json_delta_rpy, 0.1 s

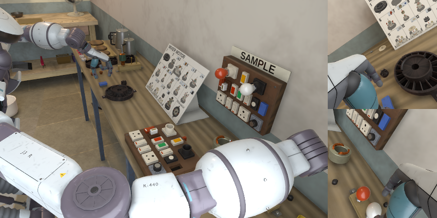R 868 -623 115, 1 1 -100, 87 50 1, 32, tips 21 21 153, 21 94 155, 9 54 93. L 584 402 83, 0 0 -100, -100 -5 0, 35, tips 21 -20 153, 21 -96 155, 9 -55 93. Camera 314 -902 686, 39 74 -54, 90 -44 4

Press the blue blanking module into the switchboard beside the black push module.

{"right": {"position": {"x": 0.2, "y": 0.2, "z": 0.0}}, "left": {"position": {"x": 0.0, "y": 3.5, "z": -6.0}, "grip": 0.30}}
